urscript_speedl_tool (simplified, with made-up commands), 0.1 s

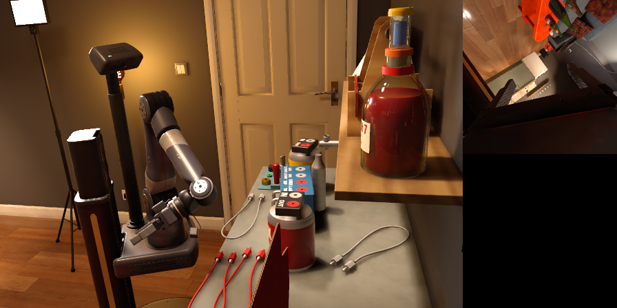R -310 588 1018, -86 42 -30, 14 -36 -92, 110. Base. Camera 733, -3 34 94, 100 8 0

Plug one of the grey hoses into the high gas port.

speedl(in_tool([0.049, -0.020, 0.024, 0.00, 0.00, 0.00]), a=5)
rq_move(0)
set_base([0.000, 0.000, 0.00])
